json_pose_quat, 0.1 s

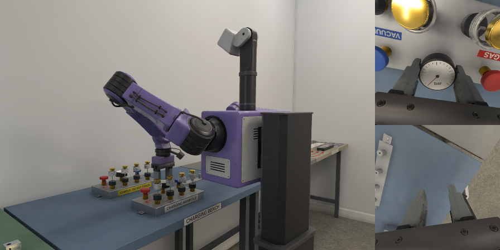R 378 -343 182, 0 0 -100, -73 -68 0, 38. L 382 140 76, 0 0 -100, -15 99 0, 57. Base. Camera -563 855 405, 74 -67 -6, -67 -74 0
{"right": {"position": [0.378, -0.343, 0.182], "rotation": [0.000, 0.917, -0.400, -0.002], "gripper": 0.038}, "left": {"position": [0.382, 0.140, 0.076], "rotation": [0.001, -0.074, 0.997, -0.001], "gripper": 0.057}, "base": [0.000, 0.000, 0.000]}

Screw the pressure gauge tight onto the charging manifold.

{"right": {"position": [0.378, -0.344, 0.181]}, "left": {"position": [0.382, 0.139, 0.076], "rotation": [0.001, 0.220, 0.975, -0.001], "gripper": 0.051}}
